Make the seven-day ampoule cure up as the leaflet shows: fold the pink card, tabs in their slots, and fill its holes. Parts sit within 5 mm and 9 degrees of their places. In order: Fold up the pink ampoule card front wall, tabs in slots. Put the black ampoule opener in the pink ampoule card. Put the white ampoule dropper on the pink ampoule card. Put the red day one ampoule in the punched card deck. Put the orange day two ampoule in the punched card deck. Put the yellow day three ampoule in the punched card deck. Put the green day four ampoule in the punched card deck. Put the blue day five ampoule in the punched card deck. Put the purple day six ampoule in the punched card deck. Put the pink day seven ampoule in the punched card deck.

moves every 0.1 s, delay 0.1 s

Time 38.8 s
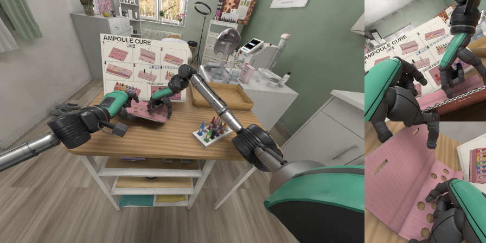C540 R485586367502599485402505521047t515504623i514590624m506543574r490540566l478539560e563564316 L463568352525572564493568427032t515485624i515421625m506456574r490460566l479461560e398556234 E470528

R500488499 L497517488
R500489499 L498519488
R500493494 L499519490
R500496487499500500500 L499516493
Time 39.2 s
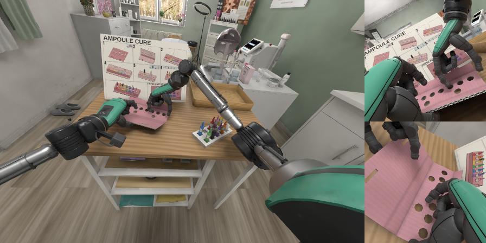C540 R485582367502599485402505521047t515504623i515589624m506543574r490540566l478539560e563563316 L462575347525572564493568427032t515485624i515421625m506456574r490460566l479461560e398561230 E470528

R499498481498500500500 L499509496
R498497478498500501500 L500503499
R498498479498500501500 L500500500
R499498484
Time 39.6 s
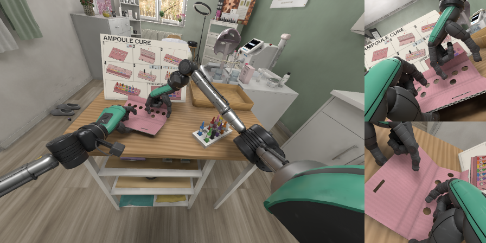C540 R485581359501599483402505521047t515504623i515589624m506543574r490540566l478539560e566565315 L461578346525572564493568427032t515485624i515421625m506456574r490460566l479461560e398563228 E470528

R500499491
R500499497499500500500
hold
R500500500
